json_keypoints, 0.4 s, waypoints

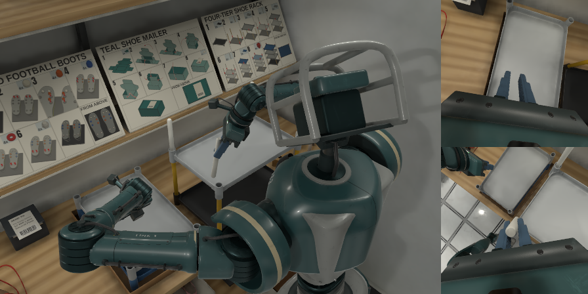R 409 -32 391, 31 33 -89, 73 -68 0, 15. L 545 231 209, 55 -2 -84, -4 -100 0, 18. Base. Camera -310 601 1127, 60 -53 -60, -67 -74 -1
{"right": {"points": [371.2, -71.9, 498.3, 396.3, -20.5, 391.4, 421.6, -44.3, 391.5]}, "left": {"points": [479.8, 234.0, 309.2, 544.7, 211.9, 208.9, 546.2, 250.2, 208.7]}, "base": [0.0, 0.0, 0.000]}

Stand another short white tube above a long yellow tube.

{"right": {"points": [371.0, -65.5, 491.4, 400.4, -18.5, 384.6, 415.3, -31.9, 384.6]}, "left": {"points": [480.0, 233.5, 309.6, 544.9, 211.4, 209.2, 546.3, 249.7, 209.0]}, "base": [-0.1, 0.0, 0.000]}
